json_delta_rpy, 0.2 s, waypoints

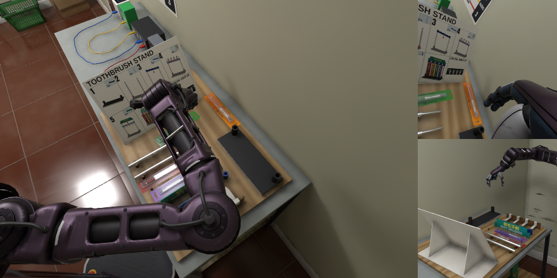R 469 -282 352, 1 -1 -100, 100 3 1, 68, tips 13 -2 105, 20 77 106, 5 80 105, -9 34 57, -18 33 50. Base. Camera 96 -491 893, 49 17 -86, 28 -96 -4

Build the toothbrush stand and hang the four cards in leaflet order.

{"arm": {"position": {"x": -4.1, "y": 11.4, "z": -24.4}, "rotation": {"roll": -2.6, "pitch": -2.7, "yaw": 7.1}, "grip": 0.59, "thumb": {"thumb_x": 0.0, "thumb_y": 12.0, "thumb_z": 0.0}, "index": {"index_x": 0.0, "index_y": -11.0, "index_z": 0.0}, "middle": {"middle_x": 0.0, "middle_y": -12.0, "middle_z": 0.0}, "ring": {"ring_x": 0.0, "ring_y": 0.2, "ring_z": -0.8}, "little": {"little_x": 0.5, "little_y": -0.2, "little_z": 1.4}}, "base": {"forward": 0.0, "left": 0.1, "turn_left": 0.0}}
